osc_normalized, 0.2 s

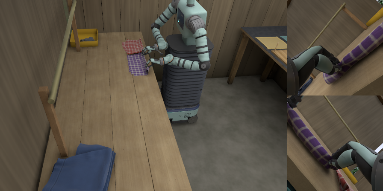R 408 29 842, 69 0 -73, 72 16 68, 0, tips 14 29 105, 18 42 105, 4 41 105. L 409 229 840, 68 0 -74, -73 -3 -68, 0, tips 12 -26 105, 18 -38 104, 3 -38 105. Base. Camera 717 1785 1893, -14 -74 -66, -99 16 4

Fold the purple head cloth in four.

[-0.034, 0.002, -0.024, 0.000, 0.000, 0.000, 1.00, 0.000, 0.000, 0.000, 0.000, 0.000, 0.000, 0.000, 0.000, 0.000, -0.037, -0.003, -0.025, 0.004, -0.010, -0.001, 1.00, 0.000, 0.000, 0.000, 0.000, 0.000, 0.000, 0.000, 0.000, 0.000, 0.000, 0.000, 0.000]
